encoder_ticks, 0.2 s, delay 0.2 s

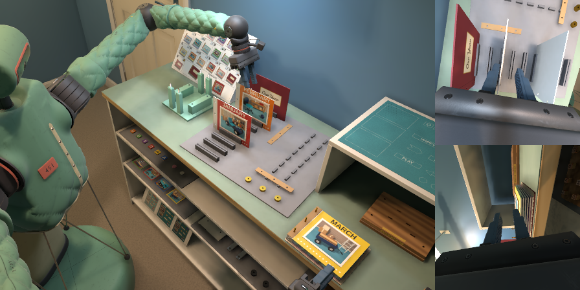R joints 101 42 -123 82 -118 -31 118, 1019 -176 874, 58 81 0, 12 -9 -99, 22. L joints 132 76 -116 110 -76 76 -2, 714 475 1014, 35 -23 -91, -57 -82 -1, 31. Torso joints 461. Base. Camera 822 -704 1758, -14 73 -67, 98 20 1
3200,2522,648,2976,703,1699,3390,22,3550,2912,728,3301,1183,2911,2030,31,461,0,0,2048

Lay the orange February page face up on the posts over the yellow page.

3199,2522,648,2974,703,1698,3391,22,3554,2939,735,3308,1167,2924,2059,31,461,0,0,2048
